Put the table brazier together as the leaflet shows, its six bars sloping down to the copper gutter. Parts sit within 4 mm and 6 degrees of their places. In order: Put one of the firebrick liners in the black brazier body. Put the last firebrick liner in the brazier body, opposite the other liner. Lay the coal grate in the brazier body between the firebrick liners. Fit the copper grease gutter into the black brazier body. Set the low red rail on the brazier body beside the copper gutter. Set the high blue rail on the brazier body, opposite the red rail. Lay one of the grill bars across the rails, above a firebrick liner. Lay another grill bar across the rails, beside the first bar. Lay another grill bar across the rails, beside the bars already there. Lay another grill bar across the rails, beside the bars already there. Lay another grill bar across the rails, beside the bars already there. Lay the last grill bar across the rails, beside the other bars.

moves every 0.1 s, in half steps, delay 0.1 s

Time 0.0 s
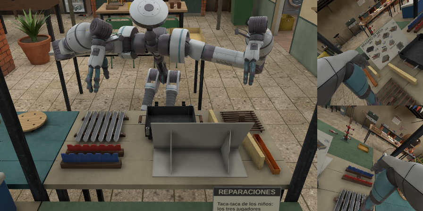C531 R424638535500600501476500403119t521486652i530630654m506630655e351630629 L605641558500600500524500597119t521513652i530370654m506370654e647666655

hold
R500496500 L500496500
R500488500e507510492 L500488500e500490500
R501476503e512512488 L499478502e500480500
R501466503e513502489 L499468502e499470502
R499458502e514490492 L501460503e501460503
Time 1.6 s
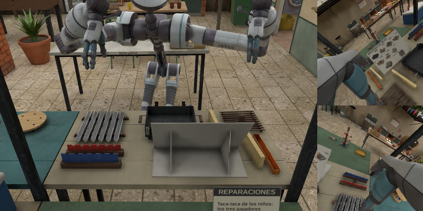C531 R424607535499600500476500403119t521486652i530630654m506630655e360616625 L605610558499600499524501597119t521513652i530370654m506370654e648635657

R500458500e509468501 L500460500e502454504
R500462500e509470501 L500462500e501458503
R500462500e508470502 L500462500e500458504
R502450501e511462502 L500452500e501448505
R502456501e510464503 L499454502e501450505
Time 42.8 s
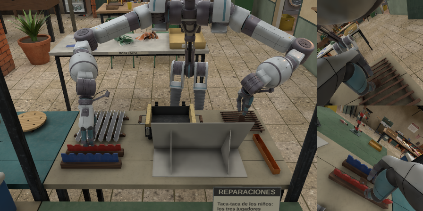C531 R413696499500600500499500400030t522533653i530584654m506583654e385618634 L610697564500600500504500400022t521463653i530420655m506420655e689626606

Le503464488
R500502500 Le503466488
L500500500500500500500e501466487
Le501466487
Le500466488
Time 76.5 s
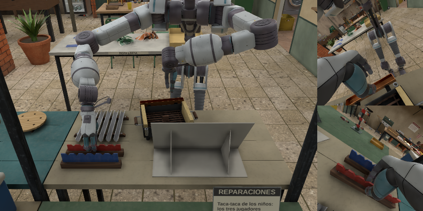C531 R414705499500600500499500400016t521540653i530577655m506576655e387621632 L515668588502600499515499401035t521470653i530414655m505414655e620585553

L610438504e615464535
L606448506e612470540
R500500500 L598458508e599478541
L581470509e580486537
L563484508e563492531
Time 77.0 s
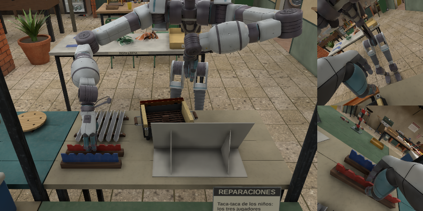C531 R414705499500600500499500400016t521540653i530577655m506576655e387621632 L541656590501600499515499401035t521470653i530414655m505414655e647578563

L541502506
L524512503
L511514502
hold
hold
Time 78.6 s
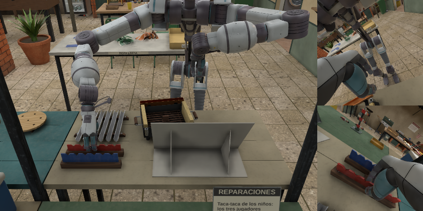C531 R414706500500600500499500400016t521540653i530577655m506576655e388621633 L547655591502600499515499401035t521470653i530414655m505414655e654587567

Re518478497 L500468500e505604526
Re522476495 L500470500e497588531
R501506503e522480495 L499476502e492578533
R498500499e518482497 L499482502e486572531
R501496498e513486498 L499492502e483574527
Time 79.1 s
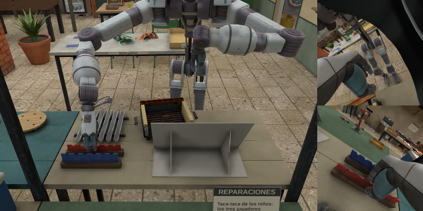C531 R414704499500600500500500400016t521540653i530577655m506576655e393615632 L548647591502600499515499401035t521470653i530414655m505414655e654609574

R502504501 L499504502503500499500e483570520
R500502500 Le489542510
hold
hold
R500498500
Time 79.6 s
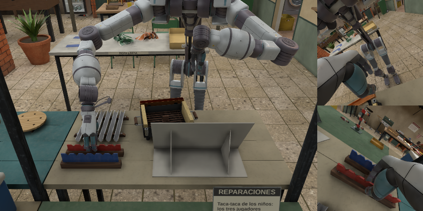C531 R414705499500600500499500400016t521540653i530577655m506576655e394614632 L547648591502600500515500401035t521470653i530414655m505414655e651618577

Rt500502500i500497500m500497500
Rt500505500i500494500m500495500
Rm500494500
Rt500504500i500494500m500494500
Rt500504500i500494500m500497500
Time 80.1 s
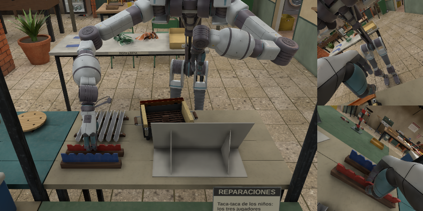C531 R414705499500600500499500400006t522544653i530571655m506570655e394614632 L547648591502600500515500401035t521470653i530414655m505414655e651618577

Rt500504500i500494499m500500499
Rt500506498i500495498m500497498
Rt502517494i499489495m501493497
Rt503526489i499482492m501490496
Rt503527489i499481492
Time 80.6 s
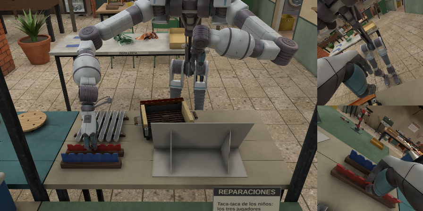C531 R414705499500600500499500400000t522547653i530568655m506568654e394614632 L547648591502600500515500401035t521470653i530414655m505414655e651618577

Rt503527489i499481492m500490496
hold
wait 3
R499494502
R499488502
R500482500
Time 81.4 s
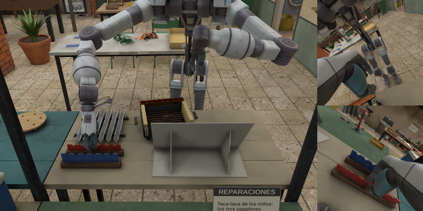C531 R414705499500600500500500400000t521547653i528567655m505568654e393614632 L547648591502600500515500401035t521470653i530414655m505414655e651618577

R500478500
R499476502
R499472502
R500472500
R502474501
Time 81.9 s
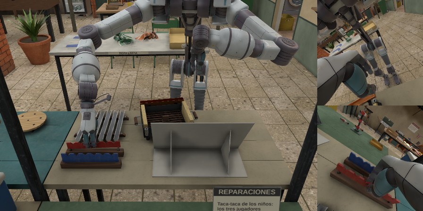C531 R414700499500600500500500400000t521547653i528567655m505568655e392612633 L547648591502600500515500401035t521470653i530414655m505414655e651618577

R502474504
R506466509
R518456520
R531446538
R545438558500498500500e467468543
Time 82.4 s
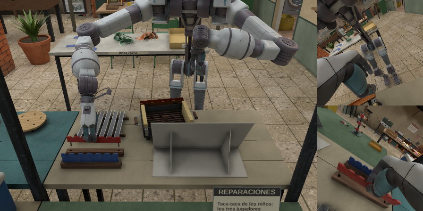C531 R416691502500600500499500400000t521547653i528568655m505567654e388608637 L547648591502600500515500401035t521470653i530414655m505414655e651618577

R558432570501496498500e464466551
R569434582501494498500e467470555
R575438588501494498500e471474555
R580444591501494498500e476478551
R584454593503494499500e480480544
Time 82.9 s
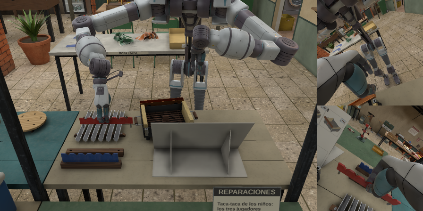C531 R433675522500600499503499400000t521547653i528568655m505567654e380601651 L547648591502600500515500401035t521470653i530414655m505414655e651618577

R589468592503492499500e484486535
R593480589503492499500e489494526
R598500585503492499500e495506516
R600512582501492498500e501512505
R603522581501494498500e505520496
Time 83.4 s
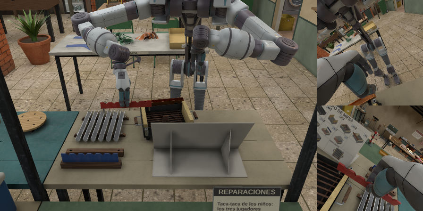C531 R456670545500600499509499400000t521547653i528568655m505567654e378600658 L547648591502600500515500401035t521470653i530414655m505414655e651618577

R603524584503494499500e509526489
R602514583503494499500e510524483
R597504583501494498500e511522481
R593502582501494498500e514526478
R583498576t502526489m502490495e516526474
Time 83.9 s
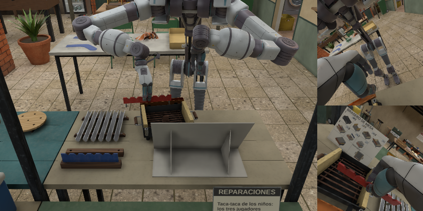C531 R482675567500600499514499401000t521547653i528568655m505567654e380607654 L547648591502600500515500401035t521470653i530414655m505414655e651618577

R568498562502496501500e517524475
R552506550e516524477
R534512532e512520484
R521516520e508516491
R508506507e504506498
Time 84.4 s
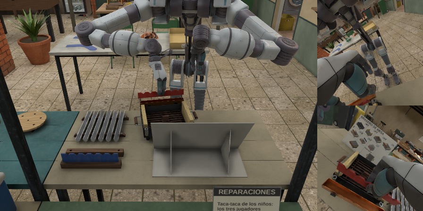C531 R496677581500600500516500401000t521547653i528568655m507567654e384614649 L548648591502600500515500401035t521470653i530414655m505414655e651618577

hold
hold
hold
hold
R501500498
R503504499497498501500
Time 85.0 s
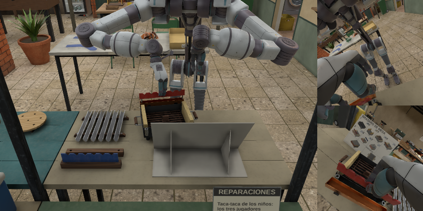C531 R497677581500600500516500401000t521547653i528568655m507567654e384614649 L547648591502600500515500401035t521470653i530414655m505414655e651618577

R503506499
R502506501496498500500
R502506501
R503508502497498501500
R503508499
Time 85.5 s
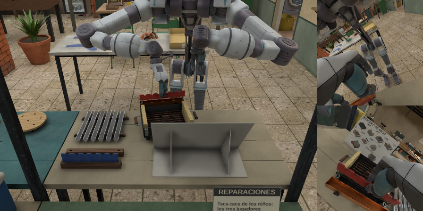C531 R497680581500600497518497402000t521547653i528568655m507567654e385616650 L547648591502600500515500401035t521470653i530414655m505414655e651618577

R500510500
R500510500
R500510500
R500508500
R499508502
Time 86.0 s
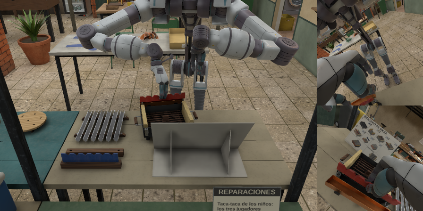C531 R498683581500600497518497402000t521547653i528568655m507567654e385617650 L547648591502600500515500401035t521470653i530414655m505414655e651618577

R501508503
R502510501
R500510500
R500510500e501502498
R500508500e499500497
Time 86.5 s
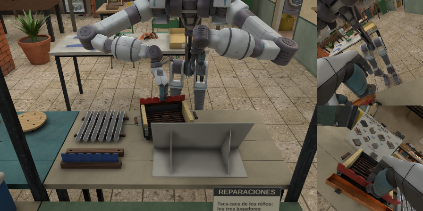C531 R498686581500600497518497402000t521547653i528568655m507567654e385619650 L547648591502600500515500401035t521470653i530414655m505414655e651618577

R500508500e501502498
R500508500e502504501
R500510500e502504501
R500508500e502504501
Rt503526489m500489494e500502500
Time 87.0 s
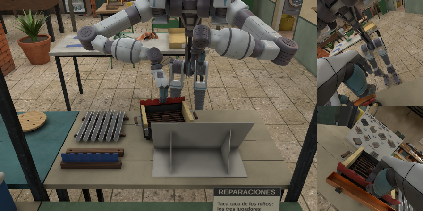C531 R498689581500600497518497402000t521547653i528568655m507567654e386620650 L547648591502600500515500401035t521470653i530414655m505414655e651618577

hold
hold
hold
R500498500
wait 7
R500500500t502520493i501486494m500492496
Rt501507498i501495498m500497499
Rt500499500i499500500m501500500
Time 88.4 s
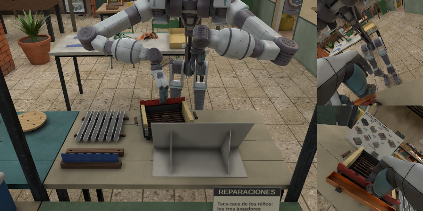C531 R498689581500600497519497402001t521547653i529568655m505567654e385620650 L547648591502600500515500401035t521470653i530414655m505414655e651618577

Ri499501500m501501500
hold
Rt500500499i500501500m500501500
Rt500498500i500503500m500503500
Rt500494500i500507500m499508500
Ri501506500m499506500
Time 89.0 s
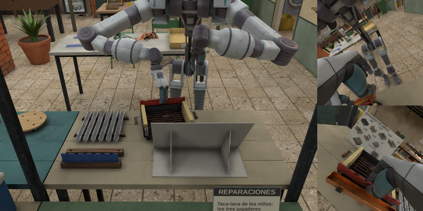C531 R498689581500600497518497402010t521543653i528572655m506572655e386620650 L547648591502600500515500401035t521470653i530414655m505414655e651618577

Rt500497500i501503500
R500496500
R500482500i501500500
R500468500
R497464493
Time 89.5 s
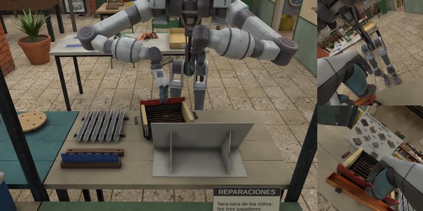C531 R498686581500600497518497402016t521539653i530576655m505576655e385618650 L547648591502600500515500401035t521470653i530414655m505414655e651618577

R490470485
R480476464500502500500
R470480442e495474492
R457484417500502500500e495470490
R444486400500504500500e496470488
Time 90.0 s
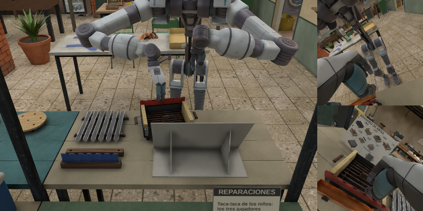C531 R491679569499600497517497402016t521539653i530576655m505576655e384612649 L547648591502600500515500401035t521470653i530414655m505414655e651618577

R433490391500506500500e498476487
R426492387500506500500e499480486
R420496388500506500500e502482485
R417500394500506500500e504486486
R410500398498506499500e503486488
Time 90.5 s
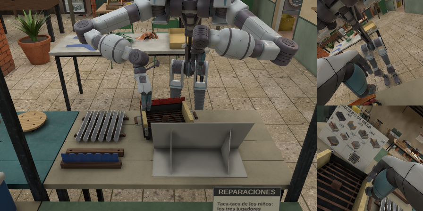C531 R472678540499600498512498401016t521539653i530576655m505576655e384607644 L547648591502600500515500401035t521470653i530414655m505414655e651618577

R404506404498508499500e503490488
R398510410500508500500e504494486
R398508410500508500500e508494484
R398514410500506500500e512498477
R401516409499506502500e517500468
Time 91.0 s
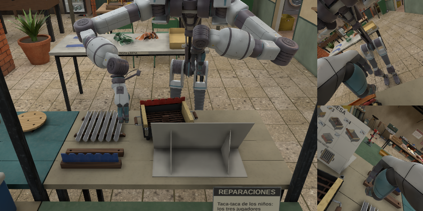C531 R446680516500600499506499400016t521539653i530576655m505576655e386605639 L547648591502600500515500401035t521470653i530414655m505414655e651618577

R403518406499508502500e523504458
R407518403e530506450
R411522404499506502500e540510442
R417524405499506502500e546514436
R429528417e549518439
